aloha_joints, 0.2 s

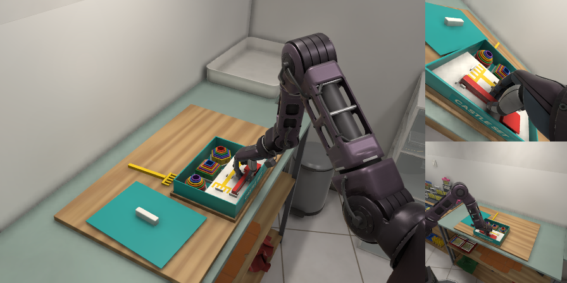R joints 3 132 -108 119 -63 -37 -152, 48 -567 76, 0 0 -100, 50 -87 -1, 7, tips 13 27 105, 20 46 106, 5 47 105, -9 36 47, -18 35 43. Torso joints 604. Base. Camera 574 62 773, -45 -68 -58, -85 52 5
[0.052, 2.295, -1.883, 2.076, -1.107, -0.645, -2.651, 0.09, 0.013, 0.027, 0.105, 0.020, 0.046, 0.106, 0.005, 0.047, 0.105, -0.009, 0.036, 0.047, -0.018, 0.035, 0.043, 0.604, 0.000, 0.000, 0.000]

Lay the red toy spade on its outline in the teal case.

[0.050, 2.276, -1.884, 2.071, -1.091, -0.657, -2.666, 0.00, 0.014, 0.041, 0.101, 0.019, 0.039, 0.103, 0.005, 0.041, 0.102, -0.009, 0.036, 0.047, -0.018, 0.035, 0.043, 0.604, 0.000, 0.000, 0.000]
